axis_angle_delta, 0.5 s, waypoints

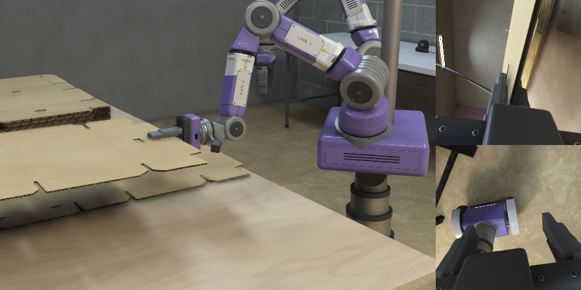R 380 -250 171, 0 0 -100, 0 -100 0, 94. L 526 469 185, 69 72 3, 2 2 -100, 8. Camera -25 1876 637, 25 -92 -30, -97 -26 -1

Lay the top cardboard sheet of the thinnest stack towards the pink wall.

right position: 0.0 0.0 0.0
left position: -12.1 7.8 -0.3; rotation: 0.13 -0.14 -0.98 6.3; gripper: 0.0
